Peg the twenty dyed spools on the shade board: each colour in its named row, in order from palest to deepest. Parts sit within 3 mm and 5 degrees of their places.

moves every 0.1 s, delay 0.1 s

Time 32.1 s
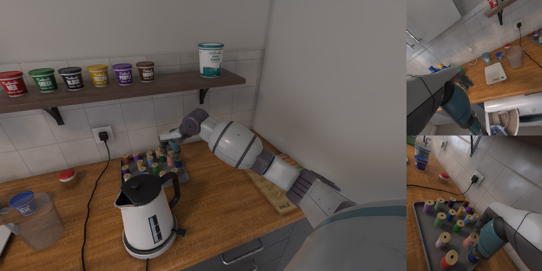C532 R464632424492600505418490556011t521535653i523579654m509554589e583611350 L350577232500600499564499423119t521514652i530370654m506370654e375591122 E461532

R549486503500510500500m500500496
R555496504499513500500m500500496
R556498504499515500500
R556499504500516499500m500500496
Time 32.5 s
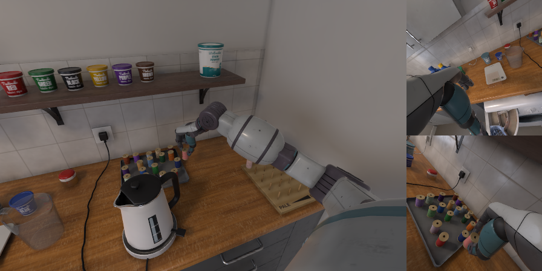C532 R483626426492599507427490568011t521535653i523579655m509554584e598605347 L350577232500600499564499423119t521514652i530370654m506370654e375591122 E461532

R555500504500517499500
R555500503500518500500m500500496
R555499504500518500500e537481481
R556499504499518499500e534483480
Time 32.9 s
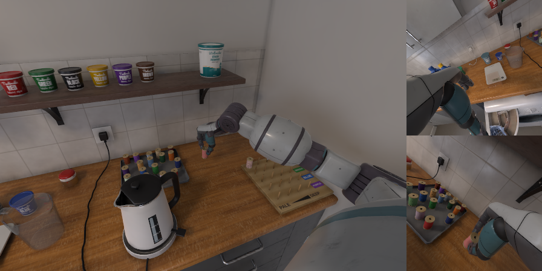C532 R506626427494599508446489584011t521535653i523579655m509554580e616597339 L350577232500600499564500423119t521514652i530370654m506370654e375591122 E461532

R556500504499519499500m500502499
R555499504500519499500
R555500504500519499500
R556499504500518499500
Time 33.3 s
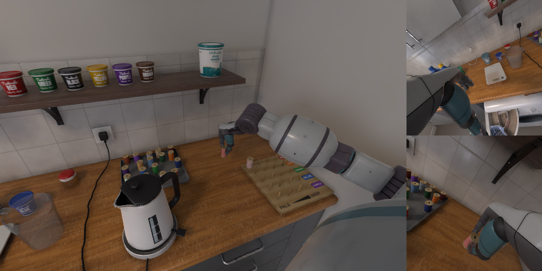C532 R529625429496599509469490595012t521536653i523579655m509556578e629591330 L350576232500600499564500423119t521514652i530370654m506370654e375591122 E461532

R556499505500517499500
R556500505499516499500
R556501504499515498500
R553504504500513498500
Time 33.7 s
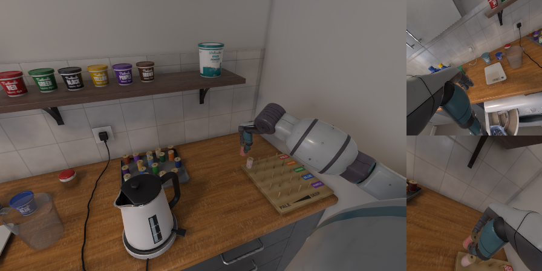C532 R552624431498600510492490599012t521536653i523579655m509556578e635596320 L350576232500600499564500423119t521514652i530370654m506370654e375591122 E461532

R548507504500510499500
R534513503500507499500
R519517501
R506513500
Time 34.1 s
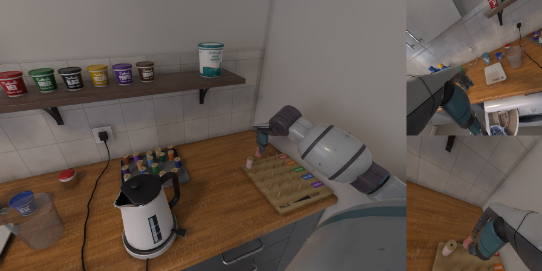C532 R568628432500600510504490599012t521536653i523579655m509556578e637602312 L350576232500600499564500423119t521514652i530370654m506370654e375591122 E461532

hold
hold
R500500500
hold
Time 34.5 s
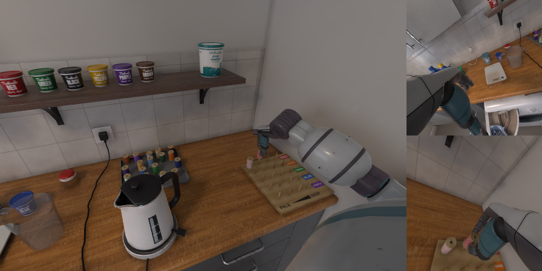C532 R569630432500600510505490599012t521536653i523579655m509556578e637603310 L350576232500600499564499423119t521514652i530370654m506370654e375591122 E461532

hold
R500500501498500500500
R500501502496500501500t503510498
R500501502
R501503501
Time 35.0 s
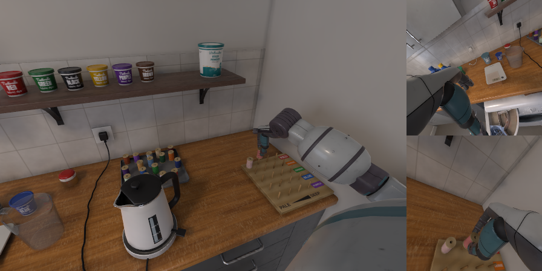C532 R569630432500600507505493600012t521536653i523579655m509556578e637602311 L350576232500600499564499423119t521514652i530370654m506370654e375591122 E461532

R500505499
R500506499
R500505500
hold
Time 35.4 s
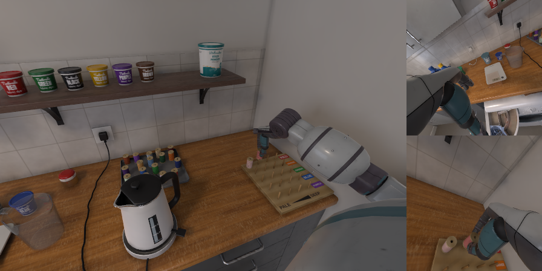C532 R569632432500600506505494600012t522536653i523579655m509556578e636603311 L350576232500600499564499423119t521514652i530370654m506370654e375591122 E461532

hold
hold
hold
hold
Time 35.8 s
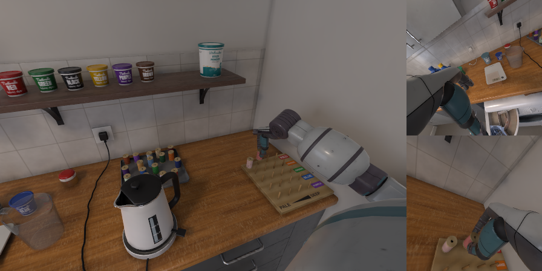C532 R569632432500600506505494600012t522536653i523579655m509556578e636603311 L350576232500600499564499423119t521514652i530370654m506370654e375591122 E461532

R500499499
hold
hold
hold
R500511500t500505499i500496499e501499499
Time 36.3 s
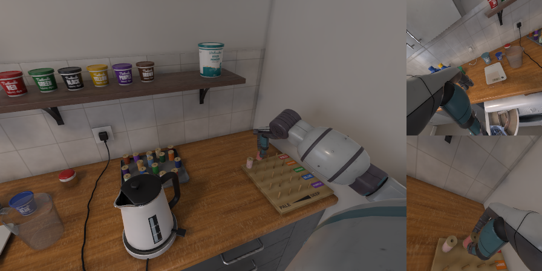C532 R570632432500600506505494600012t522536653i523579655m509556578e636603311 L350576232500600499564499423119t521514652i530370654m506370654e375591122 E461532

R499521500t499500500i500499500
R500525500t500499500i500501500
R500519500
R500512500t501499500i500501500
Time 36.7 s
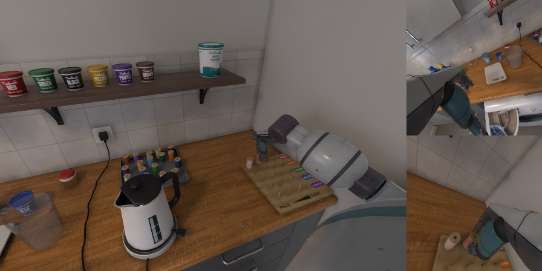C532 R569640432500600506505494600014t521534653i523581655m509556578e636605310 L350576232500600499564499423119t521514652i530370654m506370654e375591122 E461532

Ri500501500
Rt500497500i499503500
hold
Rm500499502
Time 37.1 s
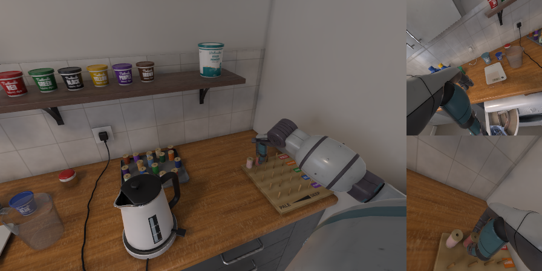C532 R569642432500600506505494600017t522532653i523583655m509556578e636605309 L350576232500600499564499423119t521514652i530370654m506370654e375591122 E461532

R499491500i500501500m500499507
R499476500i500501500
R489468498500498500500m500500507
R473474494500495500500
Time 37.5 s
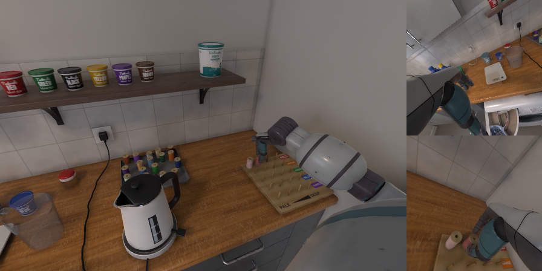C532 R569636432499600507505493600018t522531653i523585655m509555585e636603311 L350576232500600499564499423119t521514652i530370654m506370654e375591122 E461532

R457485491500491500500e497487517
R448495489500487500500m499500503e496486519
R444499488500483500500
R444503487500481500500m500500503
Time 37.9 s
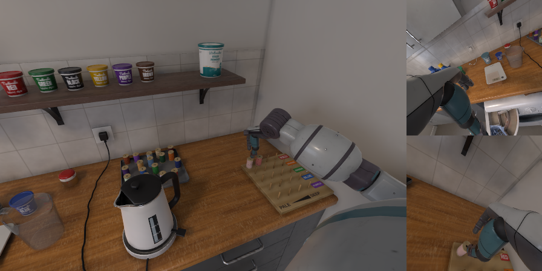C532 R552630428499600507490493599019t522531653i523585655m509555589e635598318 L350576232500600499564499423119t521514652i530370654m506370654e375591122 E461532

R445501488500480501500m500500503
R447501489500479502500
R449501489500479502500
R451501490500479502500m500500501
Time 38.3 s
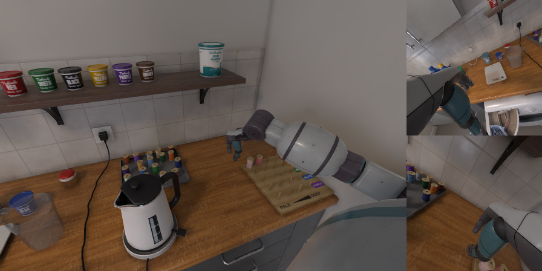C532 R532631424498600507467493594019t522531653i523585655m508555592e632594325 L350576232500600499564499423119t521514652i530370654m506370654e375591122 E461532

R451502490500479501500
R451501490501480501500
R450501490501480502500
R449501489500479502500
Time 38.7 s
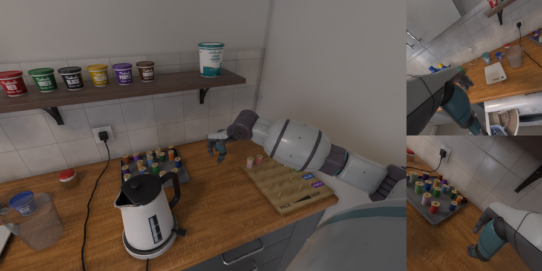C532 R510631419496600507439492579019t522531653i523585655m509555592e623593335 L350576232500600499564499423119t521514652i530370654m506370654e375590121 E461532

R447502489500479502500
R444502489500480501500
R442503489500482501500
R443503489501484501500
